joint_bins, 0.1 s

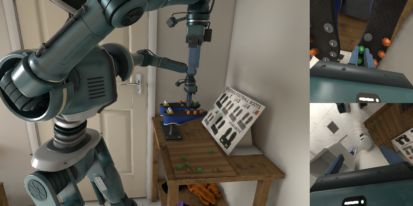R joints 129 2 -97 71 128 -97 69, 411 49 487, 0 0 -100, 0 100 0, 110. L joints 9 90 -24 72 94 -75 4, 340 650 167, 1 1 -100, -39 92 0, 17. Torso joints 438. Base. Camera 475 -613 583, -26 91 -32, 96 28 2

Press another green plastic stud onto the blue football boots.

128 129 128 129 128 128 128 255 127 132 128 131 132 129 129 0 128 128 128 128
